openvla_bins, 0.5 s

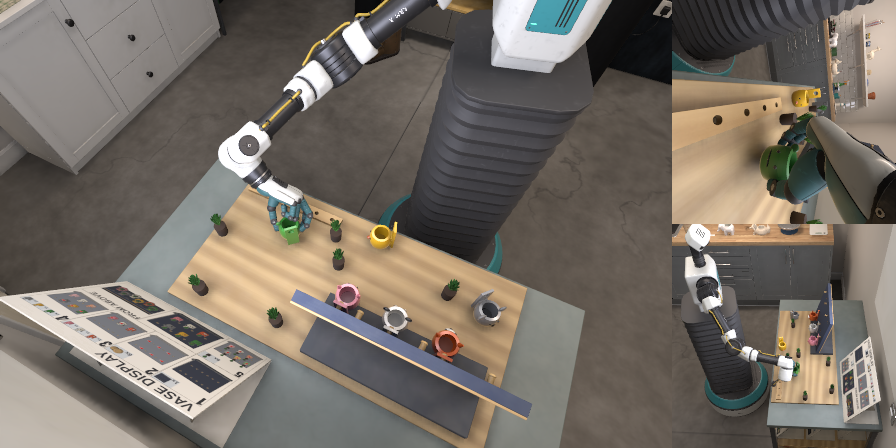R -116 4 988, 3 91 42, 100 -4 2, 47, tips 15 14 124, 24 76 125, 7 76 125, -10 41 58, -21 40 52. Base. Camera 914, -1 -50 -86

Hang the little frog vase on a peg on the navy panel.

154 151 49 159 146 165 85 128 128 128 128 128 128 128 128 128 128 129 127 128 129 127 128 128 128
